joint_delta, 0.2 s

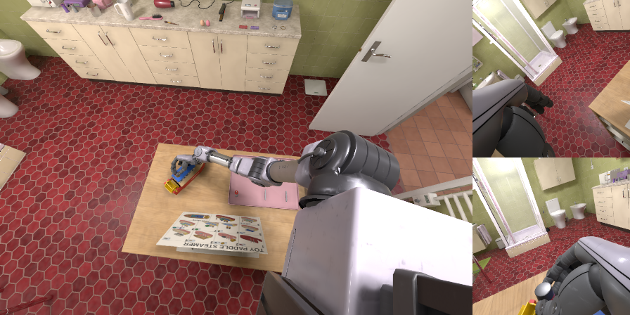R joints 16 11 57 76 -31 -14, 594 -231 128, 31 74 -59, 93 -35 5, 16, tips 17 29 125, 22 61 126, 5 59 124, -12 43 56, -28 41 50. L joints 55 94 140 -73 98 -129, 242 294 698, 0 0 -100, -100 0 0, 96, tips 15 12 123, 26 -105 124, 5 -106 125, -16 -106 122, -40 -102 103. Torso joints 789. Base. Head -69 65. Camera 182 -57 980, 15 -39 -91, -94 -35 0

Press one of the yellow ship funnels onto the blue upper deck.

R510499469524503466485t502534485i498480493m500488494r500500500l500500500 L502498499500503500500 B500500500 E500500
